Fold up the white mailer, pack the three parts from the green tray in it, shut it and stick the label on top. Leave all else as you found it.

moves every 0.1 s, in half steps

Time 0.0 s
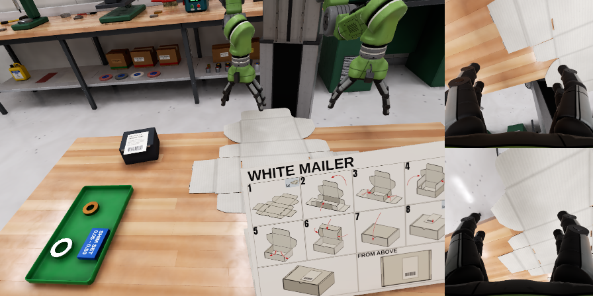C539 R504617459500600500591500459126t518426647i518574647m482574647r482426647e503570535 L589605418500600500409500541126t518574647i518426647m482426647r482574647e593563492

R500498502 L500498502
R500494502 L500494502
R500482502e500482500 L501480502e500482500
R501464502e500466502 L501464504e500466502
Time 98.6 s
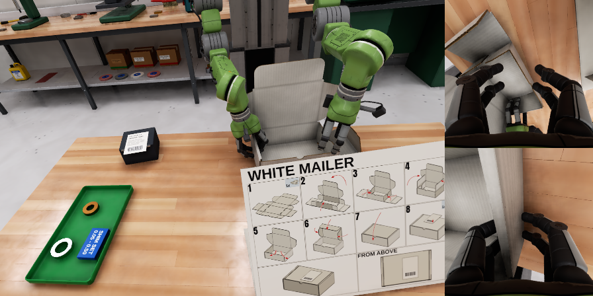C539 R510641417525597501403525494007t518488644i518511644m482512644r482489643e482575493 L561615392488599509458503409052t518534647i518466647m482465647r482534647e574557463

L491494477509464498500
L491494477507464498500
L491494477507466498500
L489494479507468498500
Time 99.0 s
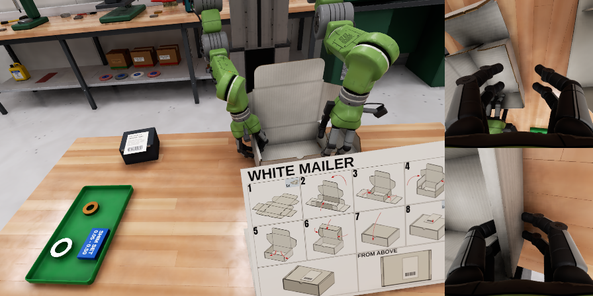C539 R510641417525597501403525494007t518488644i518511644m482512644r482489643e482575493 L559614386487598512484510402052t518534647i518466647m482465647r482534647e573553456

L480496483505470497500
L462496488503474495500
Rt500504499 L441498496502482492500
L418498506501492488500
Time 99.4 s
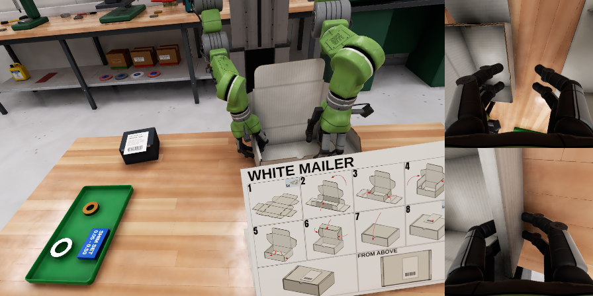C539 R510641417524597501403524494007t518488644i518511644m482512644r482489643e482575493 L549614383490599513504514401052t518534647i518466647m482465647r482534647e569551451

L402500513501498488500
L397504515500500492500
L397508515497500495500
L403516515496500501500
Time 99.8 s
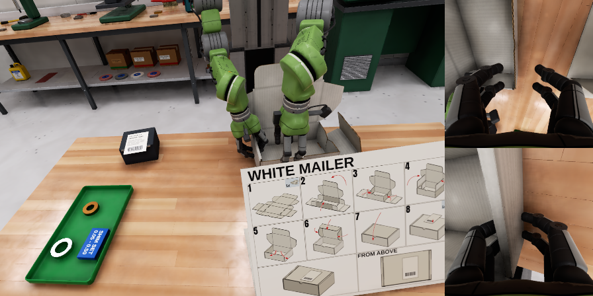C539 R510641417525597501403525494007t518488644i518511644m482511644r482489643e482575493 L527615386496599513505513401052t518534647i518466647m482465647r482534647e557548450

L414524514494500507500
L437534511496498509500
L463536507496498507500
L484522504497500505500
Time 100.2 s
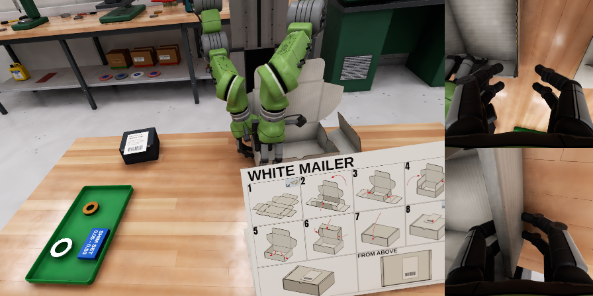C539 R510641417525597501403525494007t518488644i518511644m482511644r482489643e482575493 L515622387492599511505511401052t518534647i518466647m482465647r482534647e551548451

hold
hold
hold
hold
hold
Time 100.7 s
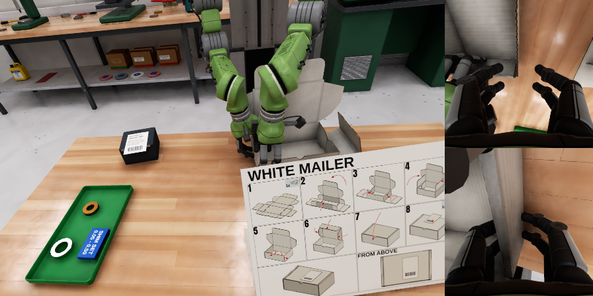C539 R510641417525597501403525494007t518488644i518511644m482511644r482489643e482575493 L515622387491599510505510401052t518534647i518466647m482465647r482534647e552549451

R499500504 L505498503
hold
hold
hold
Rt500506497i500491496m500491496r500512494 L506506501500498500500
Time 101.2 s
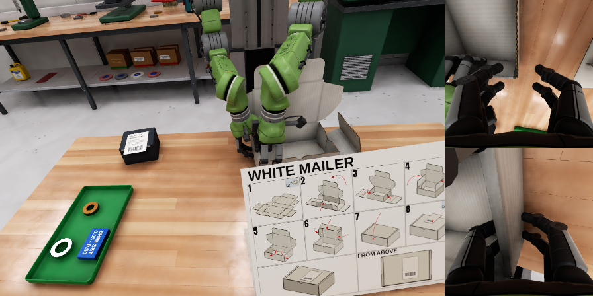C539 R509641418525597501403525494007t518488644i518511644m482511644r482489643e482575493 L515622388491599510505510401052t518534647i518466647m482465647r482534647e552550452

Rt500509496i500487494m500487495r500516492 L512514503500496500500
R501502502m500486494r500517492 L513520505
R501502502m500487495 L511522505
R501504502 L511528505
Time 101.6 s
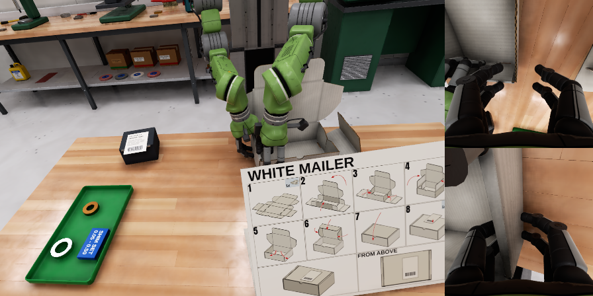C539 R509641418525597501403525494005t519489644i518510644m482510644r482490643e482575493 L516625387490599510507510401052t518534647i518466647m482464645r482534647e553550452

R502506500 L513534505500500498500m500502501
L513534507
Lm500504503
Rt500509496m500489496 L511528507m500504504
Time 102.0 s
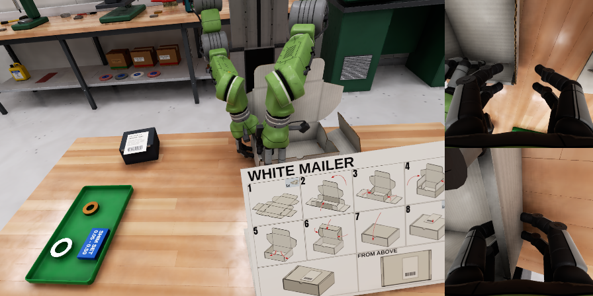C539 R509642418525597501403525494005t519488644i518509643m482510643r482489644e482575493 L517626387488599511507512401052t518534647i518466647m482463644r482534647e553549450

Ri500490496r500517491
Rt500508496i500492497m500491497r500516492 Lm500505505
Rt500506497i500494498m500494498r500513493
Rt500505498i500496499m500495499r500511494 Lm500506504
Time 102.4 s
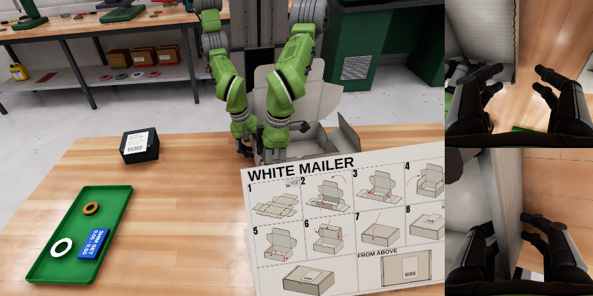C539 R509642418524597501403525494005t519488644i518509643m482510643r482489644e482575493 L517625387488599511507512401052t518534647i518466647m482463646r482534647e553548449

Rt500504498i500497500m500497500r500510495 Lm500507504
Ri500498499m500497500r500509495
Rt500503499i500498500m500498501r500509496 Lm500507503
R502504500i500498500r500508496 Lm500508502
Rt500502499i500500501m500499501r500507497
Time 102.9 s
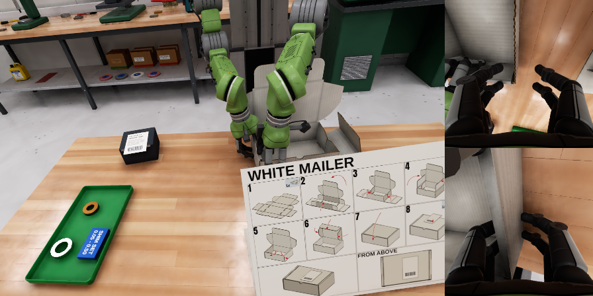C539 R509642418525597501403525494006t519488644i518510643m482511644r482489644e482575493 L517625387488599512507513401052t518534647i518466647m482463647r482534647e553548449

Rt500500499i500502501m500500501r500504498
Rt500499500i500503502m500501501r500502499 Lm500509502
Ri500503501m500502500r500501499
Rt500499501m500502500r500499500 Lm500509501
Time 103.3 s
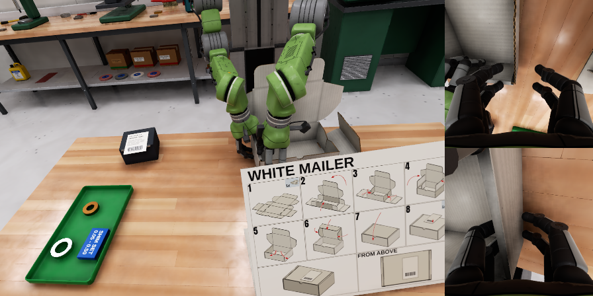C539 R509642418525597501403525494010t519487644i518513645m482513645r482488644e482575493 L517626387488599512507513401052t518534647i518466647m482464647r482534647e553548449

Rt500500501i500498499m500497499r500501501
Rm500497500r500501501 Lm500510501
Ri500498500m500498500r500501501
Rt500501500m500498500r500501500 Lm500510501
Ri500499500
R502500499
Rr500502500
hold
Lm500510500
hold
Rt500499501i500500501m500499500r500499500
Rt500494501i500506501m500506500r500493500 Lm500511501
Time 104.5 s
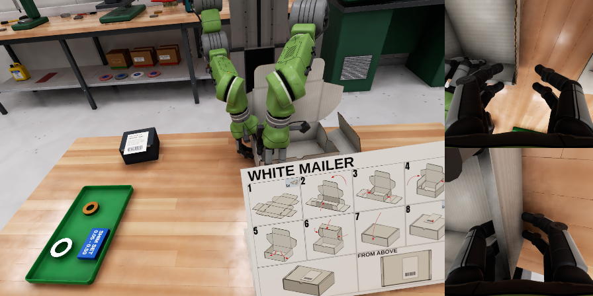C539 R509642418525597501403525494009t519487645i518512645m482513646r482488645e482575493 L517626387488599512507513401052t518534647i518466647m482465646r482534647e553549449

Rt500488501i500513501m500513501r500486501
Rt500487501i500515501m500514501r500485501
Rm500511501
R500500498
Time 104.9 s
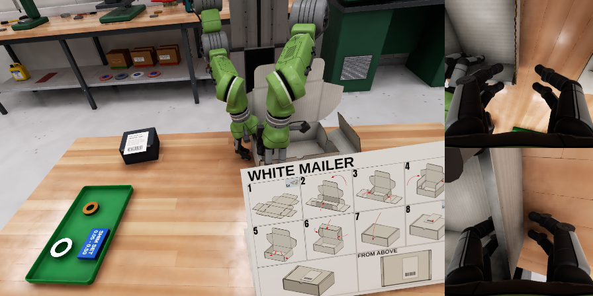C539 R509642418525597501403525494035t519474647i518526646m482525647r482474646e482575493 L517626387488599512507513401052t518534647i518466647m482465646r482534647e553549450

hold
Rt500499500
hold
hold
L519490505496502493500t500495500i500505500m500508501r500495500
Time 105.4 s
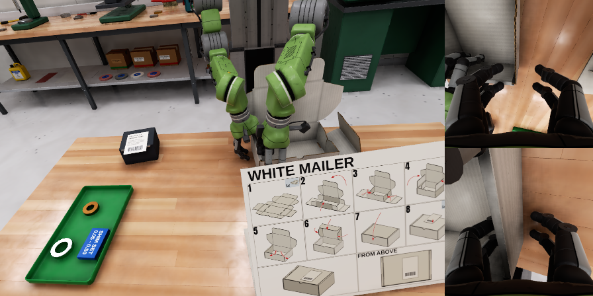C539 R509642418525597501403525494039t519472647i518528647m482528647r482472646e482575492 L518626388488599512507513401052t518534647i518466647m482467646r482534647e553549450

L532456502496506491500m500506501
L547436495498510491500t500495500i500505500m500503500r500495500
L565438496500514492500t500497499i500503499m500504499r500496499
L581452500501520496500t500492498i500511497m500512497r500489497
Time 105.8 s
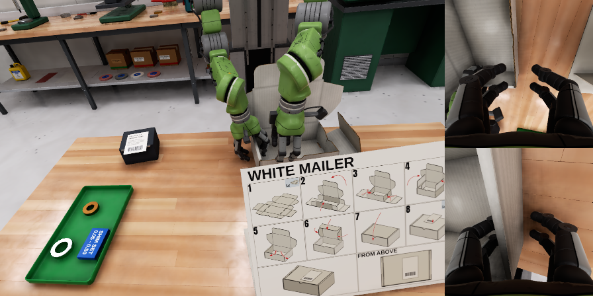C539 R510642417525597501403525494039t519472647i518528647m482528647r482472646e482575493 L529614386494599512500512401041t518528646i518471646m482474646r482528646e557550452

R501496504t500503500i500497500m500497500r500502500 L587466499500524502500t500499500i500502500m500499500r500499500
R501474502500500502500t500505500i500495500m500495500r500505500 L576482501500522506500m500497501
R502450500501498504500 L558490500500518508500
R502438500500496506500t500503499i500497499m500496499 L549494500498516508500i500498501
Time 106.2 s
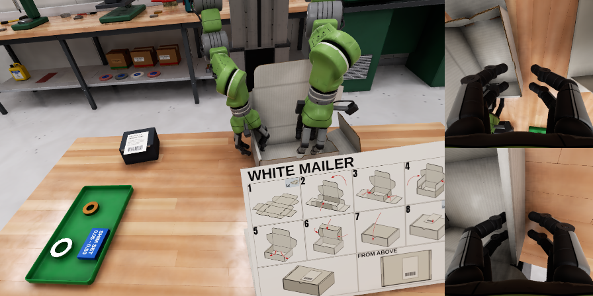C539 R510635417523597501403523494031t519477647i518523646m482523647r482476646e482574493 L544611386491599513484511402038t518527647i518473646m482473647r482527646e565551454

R500442500500496506500t500509497i500487496m500487496r500512496 L549492502498516508500
R500464502t500505500i500496500m500495500r500504500 L565492506497522512500
R498486501i500498501r500503501 L579490505494528515500
Rt500501502i500500502m500499502r500500502 L578492511492530515500
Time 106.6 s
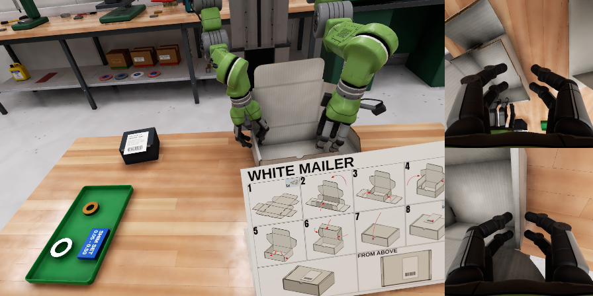C539 R509629417521598502403521492019t519482646i518518646m482517646r482482646e483573492 L556609386485598512469507405039t518527647i518472647m482473647r482528646e573552456

Rt500504501i500497501m500497501r500503501 L567494519493532511500
Rt500505500i500496500m500496500r500505500 L555496526490532508500
Rt500506500i500495500m500495500r500505500 L546496532488532505500
Rt500506500i500495500m500495500r500505500 L541498535486534505500
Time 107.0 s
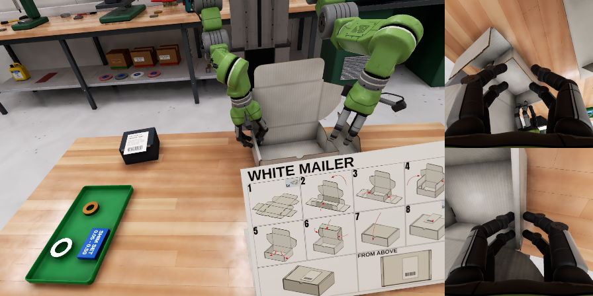C539 R509629417521598502402521492010t519488647i518514646m482513647r482486647e483573492 L570608392481598508445496417039t518527647i518472647m482473647r482528646e579555463

Rt500505500i500495500m500495500r500505500 L539500534487534503500
Rt500500499i500495500m500499500r500505500 L539500534487534503500
R500502502i500500499m500500499r500503500 L541500535486534505500
R500508502t500513494i500484492m500483492r500516492 L541500535486532505500
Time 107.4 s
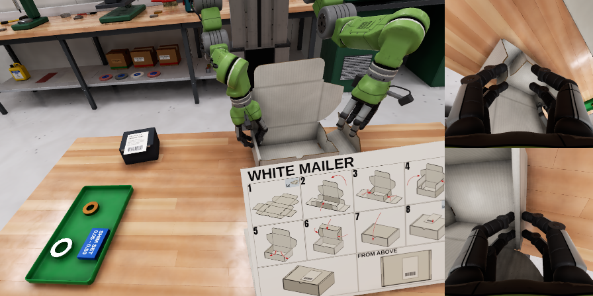C539 R509629417521598502403521492008t519488647i518512647m482512647r482488647e483573492 L578608399479598502426485434039t518527647i518472647m482473647r482528646e582558472

R500514502t500524488i500470483m500469482r500530482 L541500535487532503500
R500512502t500530483i500462475m500461474r500538473 L540502537487534503500
Rm500462475r500537475 L542504539488534505500
Rm500463476 L543506544488532507500
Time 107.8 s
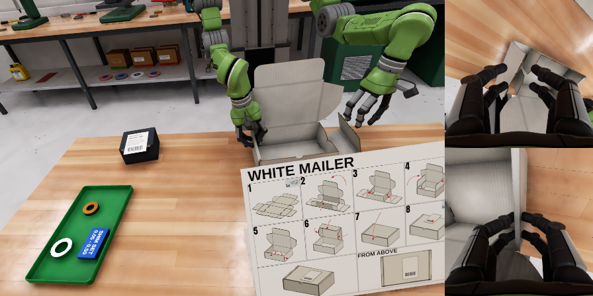C539 R509630417521598501403521492003t519491646i518510645m482509645r482490646e483573492 L587609407475597498413477456039t518528647i518472647m482473647r482528646e584560481

Ri500464477 L545510550488532507500
L548512555490534508500
L547514559490534508500
L547514561490534508500
